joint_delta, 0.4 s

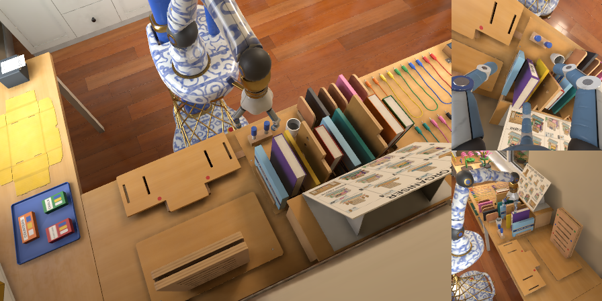R joints -25 18 -19 91 9 74 -84, 498 90 332, -3 6 -100, 3 100 5, 102, tips 0 -62 147, 50 29 147, -50 29 147. Torso joints 519. Base. Camera 929 -125 1129, -42 9 -90, 39 92 -9

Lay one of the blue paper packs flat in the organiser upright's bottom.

R589602521485589403392470t500513500i485491500m515491500 B500500500
